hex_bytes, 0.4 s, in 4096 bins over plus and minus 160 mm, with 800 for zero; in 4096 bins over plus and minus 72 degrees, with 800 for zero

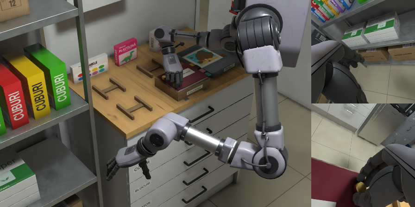R 89 1167 1745, 0 100 0, 35 0 -94, 20, tips 14 30 125, 22 66 125, 5 64 126, -11 40 66, -27 37 59. L -85 1060 1062, 0 100 0, 98 0 -22, 96, tips 15 12 123, 26 -105 124, 5 -106 125, -16 -106 122, -40 -102 103. Base. Camera 1239, 0 59 81, 100 0 0

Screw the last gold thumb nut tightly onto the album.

8048027FF803801818FB87FE8247F67FB7BD8018007E67F9800800800800800800800800800800800800000800800800800800800800800800800800800800800800800800800
